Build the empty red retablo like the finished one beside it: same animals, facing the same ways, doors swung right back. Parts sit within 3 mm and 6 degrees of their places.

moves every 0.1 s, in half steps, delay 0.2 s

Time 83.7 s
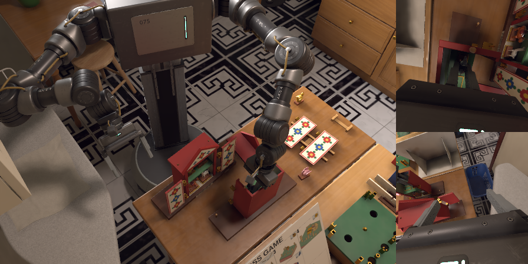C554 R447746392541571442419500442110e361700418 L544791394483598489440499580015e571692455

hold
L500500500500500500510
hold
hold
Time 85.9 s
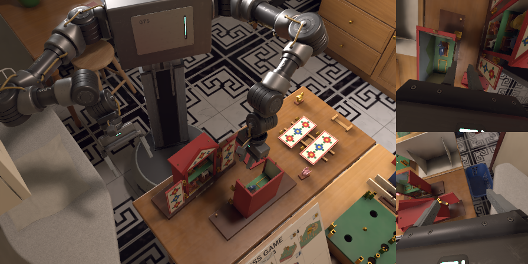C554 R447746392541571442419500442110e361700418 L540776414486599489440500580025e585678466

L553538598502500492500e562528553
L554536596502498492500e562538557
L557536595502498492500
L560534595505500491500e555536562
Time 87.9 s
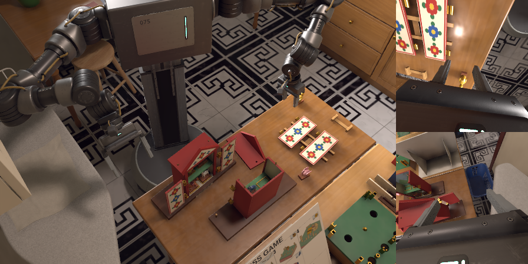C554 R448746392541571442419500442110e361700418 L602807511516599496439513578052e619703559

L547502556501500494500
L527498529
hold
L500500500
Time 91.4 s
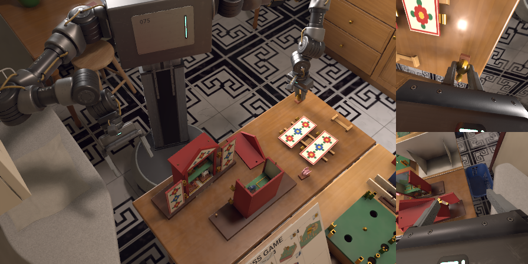C554 R447746392541571442419500442110e361699418 L613814518520598496441516579026e619702562

L443474405
L438472409
L437472411500498500500
L437472408
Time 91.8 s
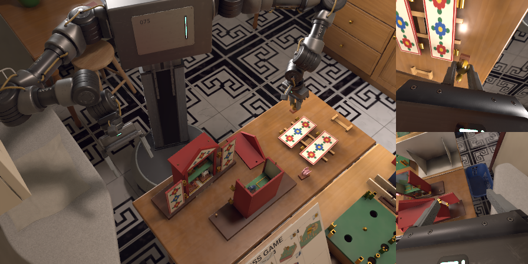C554 R448746392541571442419500442110e361699418 L602809499520598496441516579026e621705540

L436474410
L437472408e470492364
L435474411e463478365
L435472411e452468368
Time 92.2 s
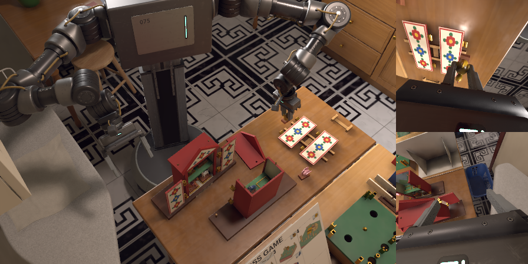C554 R448746392541571442419500442110e361699418 L589803481520598496440516579026e618706513

L435472411e445460376
L436472410e441462388
L435472411e433458394
L435472411500498500500e432464408
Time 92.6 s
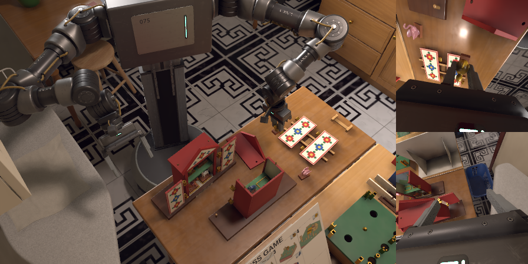C554 R447746392541571442419500442110e361699418 L575798462521598496440516578026e607699488

L436470410e431472418
L435470411e432480428
L436470412e424466431
L436468410e418454434
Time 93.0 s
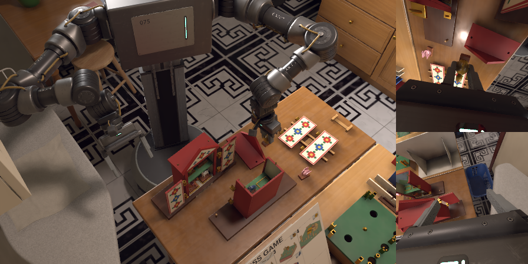C554 R447746392541571442419500442110e361700418 L562792444521598497439516578026e593693470

L437468411
L439466412
L455468416
L475474422499500497500
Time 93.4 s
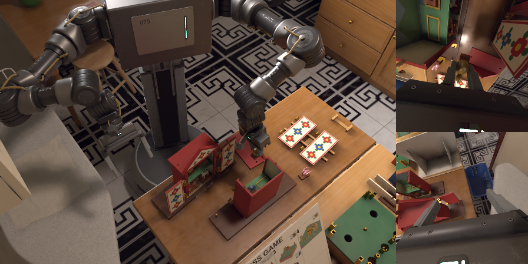C554 R447746392541571442419500442110e361700418 L549785426521598497439516578026e576686458

L506490430498500495500
L531508439498500492500
L544522449497500489500
L543524455495500488500
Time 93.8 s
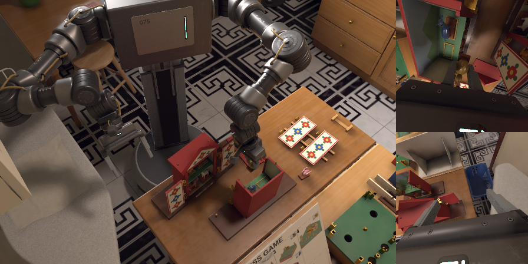C554 R447746392541571442419500442110e361700418 L549783411524597497440518578026e567686453

L532526467496502486500
L522526480496502486500
L511520492
L506512497498500495500
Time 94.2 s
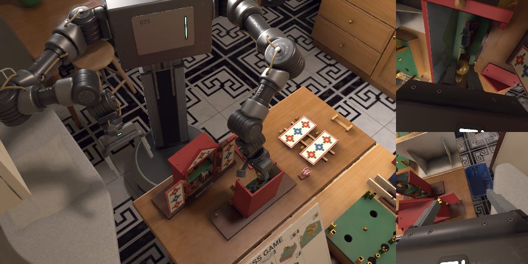C554 R447746392541571442419500442110e361700418 L556789404533594494442525578026e562691450

L505508498
L504508500500500496500
L503504499499500497500
hold
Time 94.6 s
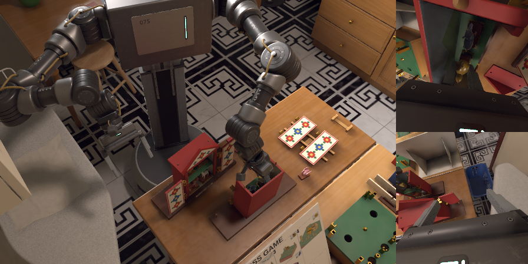C554 R448746392541571442419500442110e361700418 L557791403535593494443527578026e560693450

hold
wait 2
L499500502
L498500504502500501500
L498502504
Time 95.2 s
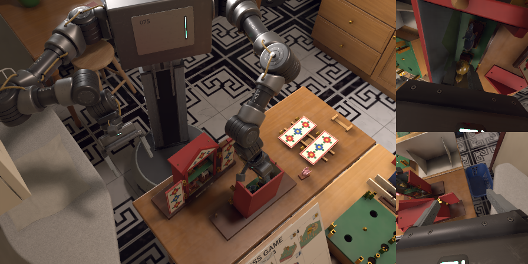C554 R447746392541571442419500442110e361700418 L557791403535593493443527577026e560693450

L499504502
L500504500
L500504500
L497502501
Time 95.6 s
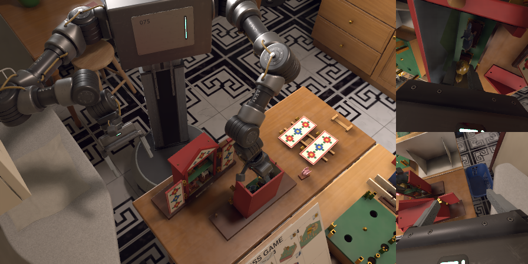C554 R447746392541571442419500442110e361700418 L556791404535593494443526578026e560693449

L495502502
L495500502
L495500502
L497500501503500504500
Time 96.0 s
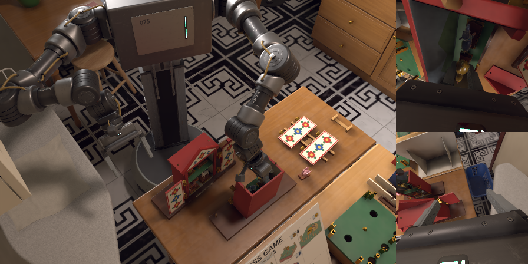C554 R447746392541571442419500442110e361700418 L556792404535593494443526578026e560694449

L498502499507500508500
L501504498507498516500
L503506499507498520500
L504506500501500519500
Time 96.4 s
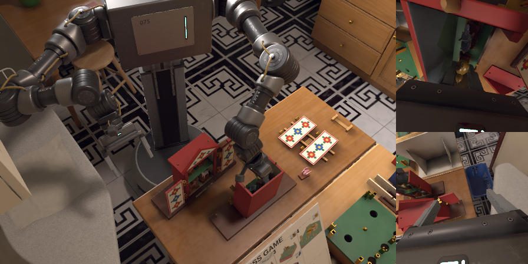C554 R447746392541571442419500442110e361700418 L556792404530595497441521578026e560694450

L506506501497500514500
L504504502496500507500
L502500501
hold
